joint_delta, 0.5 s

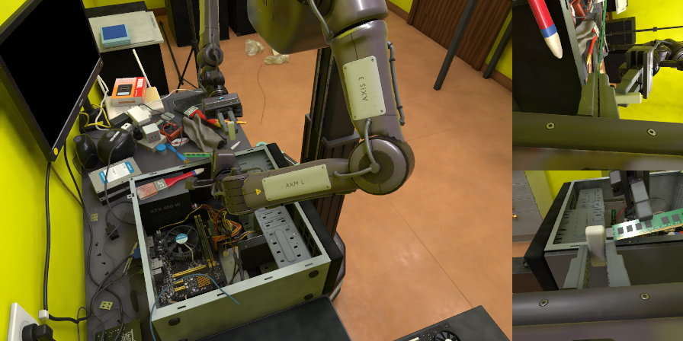R joints 20 59 -93 102 -2 36 -164, 207 -42 210, 1 98 -21, 100 -1 0, 18. L joints -1 48 -44 96 -44 24 79, 283 50 204, -1 -94 -34, -25 -33 91, 0. Torso joints 933. Base. Camera 425 773 901, -24 -65 -72, -94 35 0

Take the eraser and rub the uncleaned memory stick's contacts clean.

R500500500500500501500491 L500462507452475494605500 B500500500
